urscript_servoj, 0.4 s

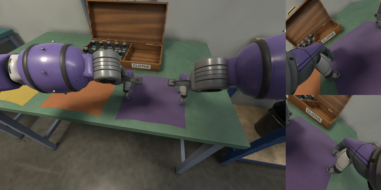R joints -42 143 59 120 -130 65 -83, 521 -95 24, 2 0 -100, 100 0 2, 50, tips 15 14 124, 21 79 126, 4 79 125, -12 80 122. L joints 111 48 -91 121 43 -77 79, 520 124 18, 1 0 -100, -100 0 -1, 51, tips 15 -14 125, 21 -80 126, 4 -79 126, -13 -80 121. Torso joints 361. Base. Head 9 49. Camera 183 12 388, 65 10 -75, 15 -99 0
servoj([-0.7349, 2.4915, 1.0315, 2.0962, -2.2745, 1.1277, -1.4463]) # right
rq_move(122) # right
set_thumb([0.015, 0.014, 0.124]) # right
set_index([0.021, 0.079, 0.126]) # right
set_middle([0.004, 0.079, 0.125]) # right
set_ring([-0.012, 0.080, 0.122]) # right
servoj([1.9425, 0.8407, -1.5816, 2.1164, 0.7557, -1.3478, 1.3755]) # left
rq_move(121) # left
set_thumb([0.015, -0.014, 0.125]) # left
set_index([0.021, -0.080, 0.126]) # left
set_middle([0.004, -0.079, 0.126]) # left
set_ring([-0.013, -0.080, 0.121]) # left
set_torso([0.361])
set_base([0.000, 0.000, 0.0000])
set_head([0.1514, 0.8496])

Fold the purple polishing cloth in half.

servoj([-0.7566, 2.5005, 1.0175, 2.0874, -2.3067, 1.1189, -1.4251]) # right
set_index([0.021, 0.080, 0.126]) # right
set_middle([0.004, 0.080, 0.125]) # right
servoj([1.9312, 0.8388, -1.5856, 2.1104, 0.7427, -1.3397, 1.3783]) # left
rq_move(122) # left
set_index([0.021, -0.079, 0.126]) # left
set_ring([-0.013, -0.080, 0.122]) # left
